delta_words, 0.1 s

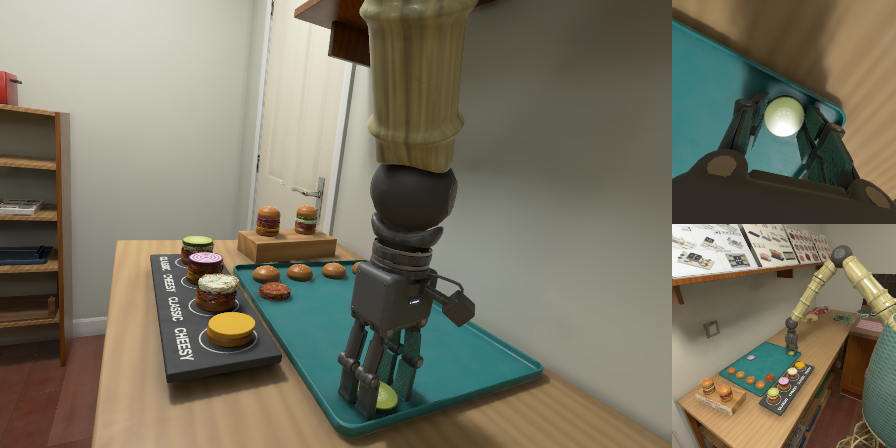R 85 263 375, 0 100 0, -78 0 -63, 49. Base. Camera 285, 3 21 98, 99 -14 0

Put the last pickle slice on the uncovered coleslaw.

R left 1 up 13 tipaway 0 close 1 B500500500
